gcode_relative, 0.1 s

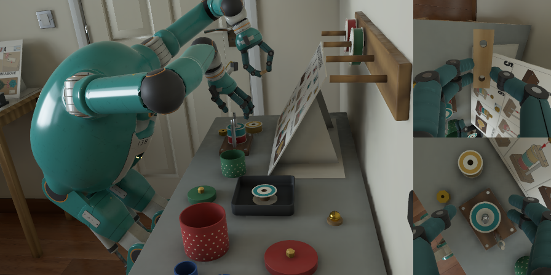R 438 14 873, 21 41 -89, 90 -45 0, 72, tips 0 -45 145, 12 44 147, -12 44 147. L 495 223 942, 38 -2 -92, 92 7 38, 18, tips 0 18 144, 12 -17 145, -12 -17 146. Base. Camera 735 -1157 1287, -30 88 -38, 95 27 -12

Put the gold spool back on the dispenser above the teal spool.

T1 G91 G1 X5.4 Y21.4 Z-2.1 A-0.3 B0.3 C-1.1 S72.7
T2 G91 G1 X0.0 Y0.0 Z0.0 A0.0 B0.0 C0.0 S3.3
